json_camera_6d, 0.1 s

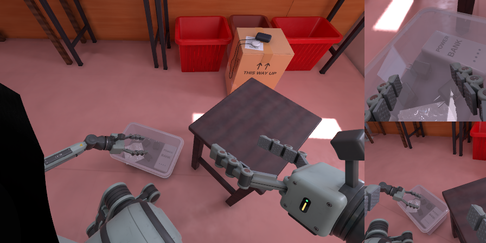R 106 43 320, -50 -35 79, 86 -7 51, 116. L -200 119 867, 75 13 65, 33 77 -55, 73. Camera 947, -1 -57 -82
{"right": {"position": [0.106, 0.043, 0.320], "rotation": [0.125, -0.933, -0.337, 0.856, -0.070, 0.512], "gripper": 0.116}, "left": {"position": [-0.200, 0.119, 0.867], "rotation": [0.570, -0.627, -0.532, 0.334, 0.768, -0.547], "gripper": 0.073}}

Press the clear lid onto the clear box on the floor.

{"right": {"position": [0.099, 0.049, 0.340], "rotation": [0.197, -0.948, -0.251, 0.876, 0.055, 0.480], "gripper": 0.105}, "left": {"position": [-0.240, 0.099, 0.867], "rotation": [0.545, -0.701, -0.461, 0.446, 0.707, -0.548], "gripper": 0.085}}
